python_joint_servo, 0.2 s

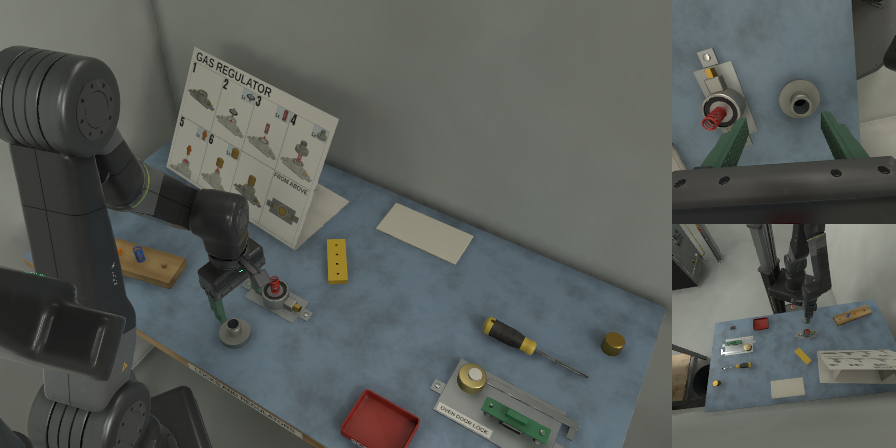R joints 41 27 117 0 36 -64, 261 -259 91, 0 0 -100, -39 92 0, 78. Torso joints 492. Base. Camera -413 -143 1010, 62 -29 -73, -42 -91 0
arm.servo_j([0.709, 0.475, 2.047, -0.001, 0.620, -1.110])
arm.gripper.move(0.078)
torso.move(0.492)
base.move(0.000, 0.000, 0.000)

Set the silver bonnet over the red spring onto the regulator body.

arm.servo_j([0.685, 0.483, 2.103, 0.007, 0.557, -1.240])
